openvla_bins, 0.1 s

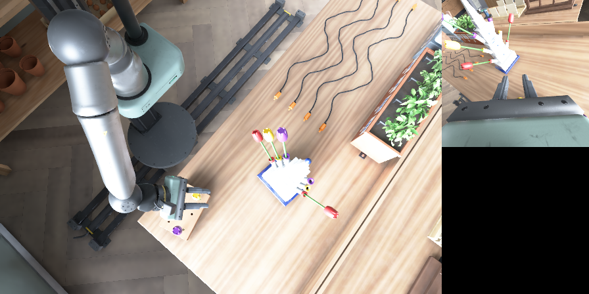R -47 148 804, 83 12 55, -14 99 -1, 30. Base. Camera 1038, -1 -27 -96

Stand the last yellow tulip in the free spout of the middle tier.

111 126 134 117 133 128 69 128 128 128
